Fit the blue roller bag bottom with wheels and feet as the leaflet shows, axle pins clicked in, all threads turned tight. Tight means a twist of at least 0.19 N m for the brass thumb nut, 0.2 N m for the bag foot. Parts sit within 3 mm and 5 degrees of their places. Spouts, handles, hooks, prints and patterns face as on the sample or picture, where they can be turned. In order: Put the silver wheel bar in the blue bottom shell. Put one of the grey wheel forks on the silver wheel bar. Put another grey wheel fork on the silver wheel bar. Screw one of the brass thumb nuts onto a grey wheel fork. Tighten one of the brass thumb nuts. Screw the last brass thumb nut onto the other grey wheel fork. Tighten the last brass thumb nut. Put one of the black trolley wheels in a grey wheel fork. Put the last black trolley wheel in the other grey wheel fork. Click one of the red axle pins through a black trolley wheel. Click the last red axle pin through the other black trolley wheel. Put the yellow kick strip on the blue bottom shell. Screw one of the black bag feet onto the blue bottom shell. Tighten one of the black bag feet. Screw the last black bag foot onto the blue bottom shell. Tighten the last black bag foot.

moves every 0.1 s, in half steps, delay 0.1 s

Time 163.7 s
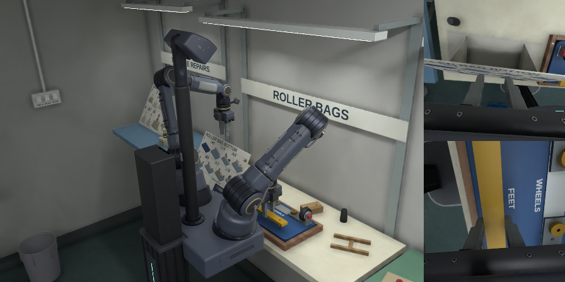C523 R553739615500600500582500557031e583622573 L512686715500600500557500418032e453601670

hold
hold
L499498497
R501498498
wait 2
R499498497
hold
R499502497
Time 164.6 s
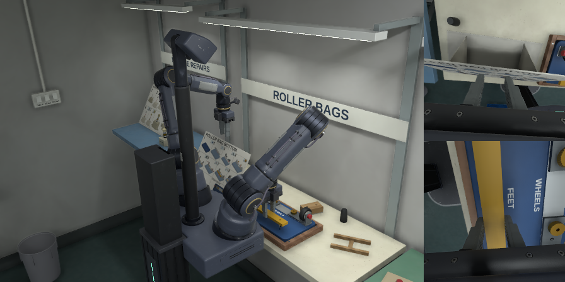C523 R553739615500600500582500557031e583622573 L512686715500600500557500418032e453601670

R499510497
R499514497
R498516499
R498516499
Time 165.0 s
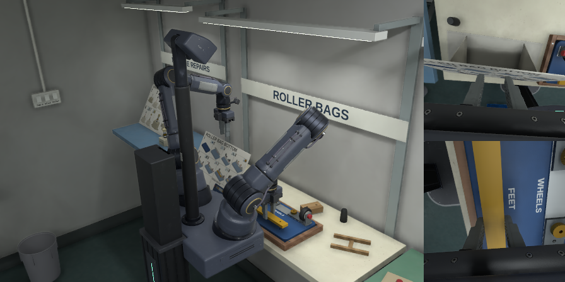C523 R553741614500600500582500557031e584623574 L512686715500600500557500418032e453601670

R498516499
R499516497
R499514497
R499514497
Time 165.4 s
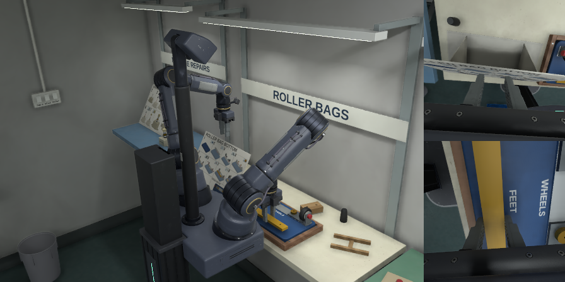C523 R553745614500600500582500557031e585625577 L512686715500600500557500418032e453601670

R498512499
R498510499
hold
hold
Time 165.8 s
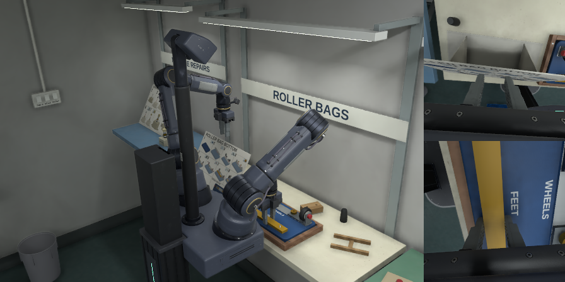C523 R553748614500600500582500557031e586627580 L512686715500600500557500418032e453601670

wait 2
R499502497500498500519
hold
R500500500502500501500
hold
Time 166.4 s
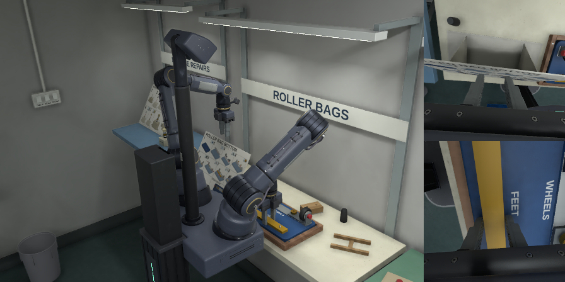C523 R553748614500600500582500557035e586627580 L512686715500600500557500418032e453601670

hold
hold
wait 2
R498476496e498488480 L508498521500474500520
R502454492500504500500e491470457 L519498546500448500500
